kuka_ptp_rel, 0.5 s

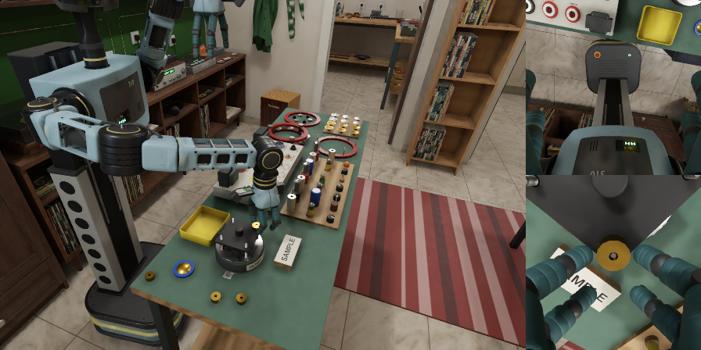R joints 94 26 -105 60 -80 80 89, 599 -198 104, 0 0 -100, -55 84 0, 29, tips 18 -23 131, 19 23 131, -19 22 130, -19 -22 130. L joints 154 -6 -128 47 -18 111 -46, 412 0 510, 0 0 -100, 0 -100 0, 112, tips 19 66 131, 19 -66 131, -19 -66 131, -19 66 131. Torso joints 675. Base. Camera 702 -811 680, -14 82 -56, 98 19 3

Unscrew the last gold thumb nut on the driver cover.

R: PTP_REL {A1 1.97, A2 1.94, A3 -3.57, A4 1.08, A5 2.79, A6 -1.49, A7 49.89}
R: GRIP(18.7)
R: SET_thumb({thumb_x 0.2, thumb_y 5.2, thumb_z 0.1})
R: SET_index({index_x 0.0, index_y -4.9, index_z 0.1})
R: SET_middle({middle_x 0.0, middle_y -4.8, middle_z 0.3})
R: SET_ring({ring_x 0.0, ring_y 5.8, ring_z 0.5})
L: PTP_REL {A1 0.06, A2 0.09, A3 0.01, A4 0.19, A5 0.00, A6 -0.09, A7 0.02}
